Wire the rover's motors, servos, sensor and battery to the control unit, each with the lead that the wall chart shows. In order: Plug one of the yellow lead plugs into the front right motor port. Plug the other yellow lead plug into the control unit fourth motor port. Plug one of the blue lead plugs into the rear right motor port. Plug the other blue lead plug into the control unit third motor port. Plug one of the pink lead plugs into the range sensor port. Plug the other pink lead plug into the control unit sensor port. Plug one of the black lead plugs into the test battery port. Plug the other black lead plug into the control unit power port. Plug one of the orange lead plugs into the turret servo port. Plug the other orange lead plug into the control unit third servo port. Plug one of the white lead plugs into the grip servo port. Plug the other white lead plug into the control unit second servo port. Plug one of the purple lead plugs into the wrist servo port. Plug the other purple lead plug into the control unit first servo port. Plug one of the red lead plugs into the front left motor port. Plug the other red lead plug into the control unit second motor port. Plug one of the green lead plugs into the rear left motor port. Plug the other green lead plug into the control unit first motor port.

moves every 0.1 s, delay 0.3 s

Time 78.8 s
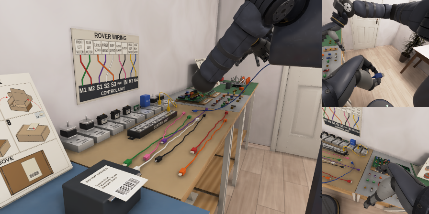C515 R622520561481594472417500555096t515488623i521606624m504606625r487607622l472604602e725470529 L631511493557571459442500419005t515468624i516441625m507456565r490458558l479459552e541530455

R500502500
hold
hold
hold
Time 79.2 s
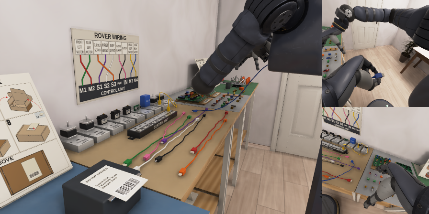C515 R623524561481594472417500555096t515488623i521606624m504606625r487607622l472604602e725475529 L631512493557571459442500419005t515468624i516441625m507456565r490458558l479459552e541532458

L491502493501502501500e485496495
L480504485502503501500e468491488
L469505476502504502500e454485479
L461507469502505502500t502493498e454488469
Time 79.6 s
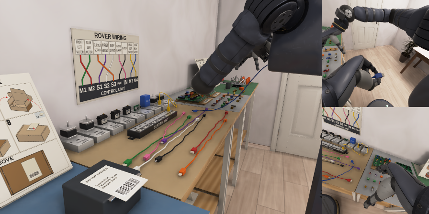C515 R623524561481594472417500555096t515488623i521606624m504606625r487607622l472604602e725475529 L631512493557571458441500419005t515468624i516441625m507456565r490458558l479459552e539532457

L454508463503506503500e458494457
L450509460503507503500t501492498i501508498r500500499
L448509459503508504500t500491497i501509497m500500499r500499499l500500499
L447510459503508504500t501489497i502511497r500499498
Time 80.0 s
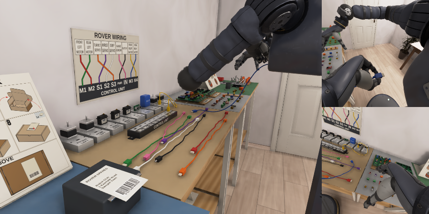C515 R622524561481594472417500555096t515488623i521606624m504606625r487607622l472604602e725475529 L619514484553574458437501422005t516468624i516441625m507456565r490458558l479459552e525527449

L445510461504508505500t501488496i502512496m500499499
L444510463504507505500t501487496i502514495
L442509466505506505500m500500499
L440509469506506506500
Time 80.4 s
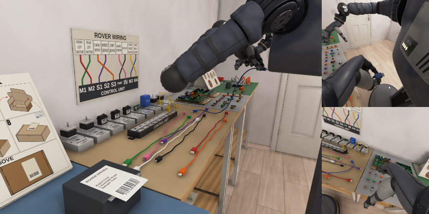C515 R623524561481594472417500555096t515488623i521606624m504606625r487607622l472604602e725475529 L597518467545578457430501429004t516467624i516441625m507456564r490457557l478459552e509524424

L438509472506505507500
L439509476506504507500
L446508482507503506500
L454507487506503505500
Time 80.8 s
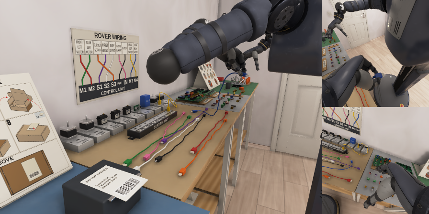C515 R622524561481594472417500555096t515488623i521606624m504606625r487607622l472604602e725475529 L572522453535585461424501435004t516467624i516441625m507455563r490457556l478459551e501511392

L458506490506502505500t501491497i502510497l500499499
L451506497508501508500t500495499i501505499
L443507505511500510500m500500501r500500501l500500501e505449494
L447506522513498511500
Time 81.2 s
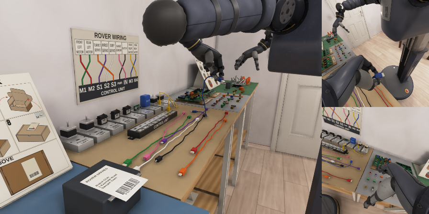C515 R622524561481594472417500555096t515488623i521606624m504606625r487607622l472604602e725475529 L549525445527591468421501438004t516467624i516441625m507455563r490457556l478459551e501486371

L459504539513497512500i501507497m500500502l501501501
L474503552512495511500t501493498i501508497e493592526
L487502562511494511500t501491497i501509497m499500500e493580545
L495499568511494511500t501489497i501510497r500500499
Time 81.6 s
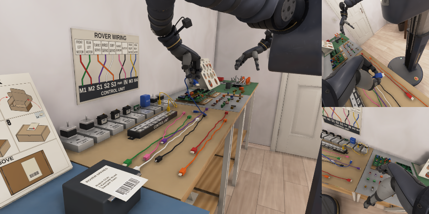C515 R623524561481594472417500555096t515488623i521606624m504606625r487607622l472604602e725475529 L525528450513598484422500437005t515467624i516440626m507455564r490457557l478458552e501477369

L498498570511494511500t502488496i502512496m500500499l500499499
L498499569511494511500t501487496i502514495m500500499
L498499568511493511500
L497499568510493511500
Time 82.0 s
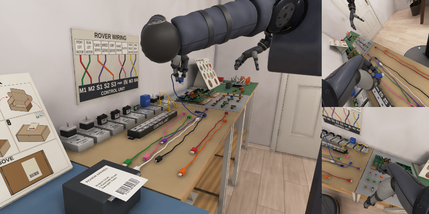C515 R622524561481594472417500555096t515488623i521606624m504606625r487607622l472604602e725475529 L519529477499600501427500431004t515467624i516441625m506455564r490457557l478459552e498504390

L497500568510493512500
L498501569511494512500
L498501569511494512500
L498503568510494512500
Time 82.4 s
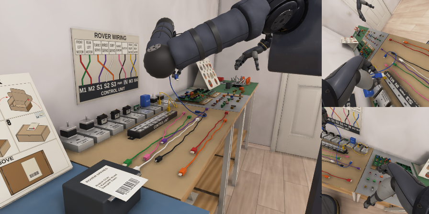C515 R622524561481594472417500555096t515488623i521606624m504606625r487607622l472604602e725475529 L516529506482598514434499425004t515467624i516441625m506455563r490457556l478458551e500512414

L498505568510494512500
L498508568509494513500
L498510568509494513500
L499516567509494513500
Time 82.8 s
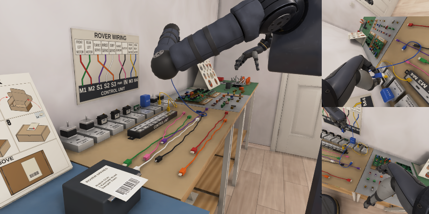C515 R623524561481594472417500555096t515488623i521606624m504606625r487607622l472604602e725475529 L514530531467592523440498420004t515467624i516441625m506455563r490457556l478458551e504514430

L499523564508494512500
L500536552507495510500
L501549538505497507500e528506524
L502555521504498504500e522510513
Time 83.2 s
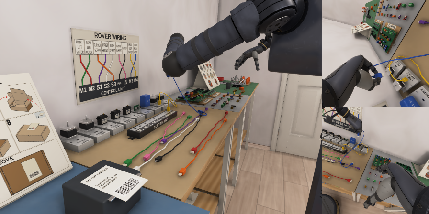C515 R622524561481594472417500555096t515488623i521606624m504606625r487607622l472604602e725475529 L511537563447580529448497414004t515467624i516441625m506455563r490457556l478458551e517514455

L502552509503499502500
L503544501
L503533500
L502520500t502488497i502513496
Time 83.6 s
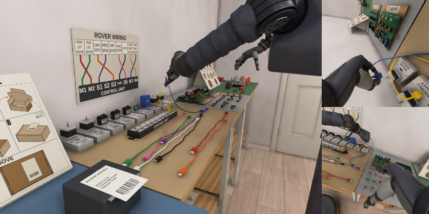C515 R623525561481594472417500555096t515488623i521606624m504606625r487607622l472604602e725475529 L510554576439573530453497412004t515467624i516441625m506455563r490457556l478458551e525516462

L502512500t502493498i502509497
Lt500495499i501507498
L501501500t500494498m500500501r500500501l501501501
L500500500
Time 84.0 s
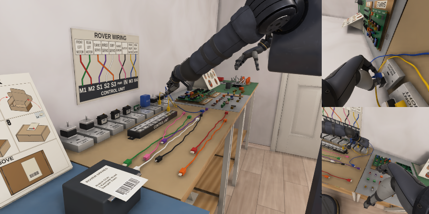C515 R622524561481594472417500555096t515488623i521606624m504606625r487607622l472604602e725475529 L510569576439573531453498412004t515467624i516441625m506455563r490457556l478458551e530520463

hold
hold
hold
L500503499504500500500
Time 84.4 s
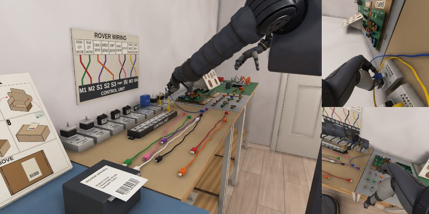C515 R622524561481594472417500555096t515488623i521606624m504606625r487607622l472604602e725475529 L511570576439573531453498412005t515468624i516441625m506455564r490457557l479459552e531521463

L500506497507501500500
L500507496t500493499i501508498m500500501l500500501
L500504499502500499500i501507498
L500504500501500499500
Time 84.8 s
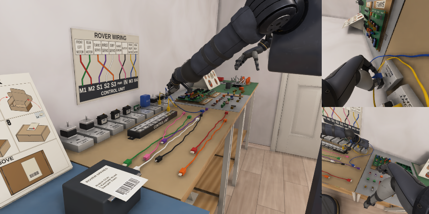C515 R623524561481594472417500555096t515488623i521606624m504606625r487607622l472604602e725475529 L511571576439572534453501412005t515468624i516441625m506455564r490457557l479459552e531521462

L500505499502500499500
L499504499
L499503499501500499500t502492498i501508498
L499503499t503491497i502509497l500500499
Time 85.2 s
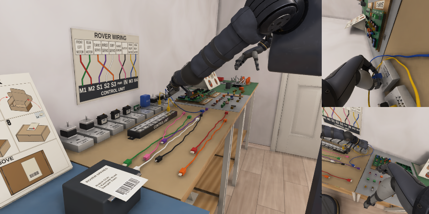C515 R622524561481594472417500555096t515488623i521606624m504606625r487607622l472604602e725475529 L511572576440571537452505412005t514468625i516441626m506455565r490457557l478459553e531524460

L499503499500500500500t503490497i502511496m500500499r500500499
Lt503489497i502513496
Lt503487496i502514495m500500498l500499499
Lt503486496i503515495
